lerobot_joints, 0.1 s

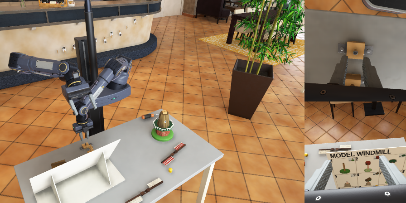R joints 60 41 89 100 91 -53 41, 595 -279 421, 76 5 -65, 7 -100 1, 83. L joints -41 85 17 63 -39 55 78, 382 -245 73, 0 0 -100, -6 100 0, 26. Torso joints 581. Base. Camera 1480 -535 1018, -69 50 -52, 56 83 5
{"right_j1.pos": 60.4, "right_j2.pos": 41.2, "right_j3.pos": 89.2, "right_j4.pos": 99.6, "right_j5.pos": 91.4, "right_j6.pos": -53.2, "right_j7.pos": 41.2, "right_grip.pos": 75, "left_j1.pos": -41.1, "left_j2.pos": 84.9, "left_j3.pos": 17.4, "left_j4.pos": 63.5, "left_j5.pos": -39.2, "left_j6.pos": 54.7, "left_j7.pos": 78.0, "left_grip.pos": 23, "t1.pos": 581.3, "forward.pos": 0.0, "left.pos": 0.0, "turn_left.pos": 0.0}

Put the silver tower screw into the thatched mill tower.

{"right_j1.pos": 60.4, "right_j2.pos": 41.2, "right_j3.pos": 89.2, "right_j4.pos": 99.6, "right_j5.pos": 91.4, "right_j6.pos": -53.1, "right_j7.pos": 41.2, "right_grip.pos": 75, "left_j1.pos": -41.0, "left_j2.pos": 87.9, "left_j3.pos": 16.4, "left_j4.pos": 62.1, "left_j5.pos": -39.6, "left_j6.pos": 52.6, "left_j7.pos": 77.8, "left_grip.pos": 23, "t1.pos": 581.4, "forward.pos": 0.0, "left.pos": 0.0, "turn_left.pos": 0.0}
